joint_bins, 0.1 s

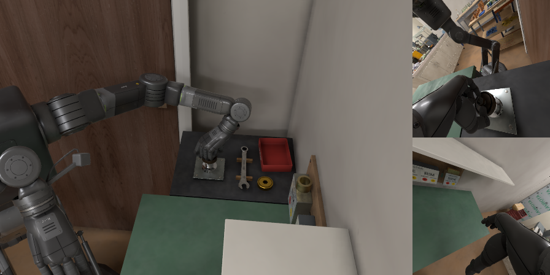R joints 117 6 -88 95 -100 91 -92, 428 82 377, 0 0 -100, 100 0 0, 96, tips 15 -12 123, 21 106 124, 4 106 125, -13 107 122, -28 104 102. L joints -49 64 52 68 97 -113 -141, 96 642 75, 0 0 -100, 22 97 0, 14, tips 17 -27 106, 17 -68 108, 7 -43 74, -10 -40 66, -21 -39 59. Torso joints 364. Base. Camera 884 71 1059, -60 42 -68, 57 82 0

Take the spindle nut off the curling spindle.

128 128 128 128 128 128 128 255 128 128 128 128 128 128 128 128 128 128 128 128 128 128 128 126 131 125 133 122 126 113 18 128 128 128 128 128 128 128 128 128 128 128 128 128 128 128 128 128 128 128
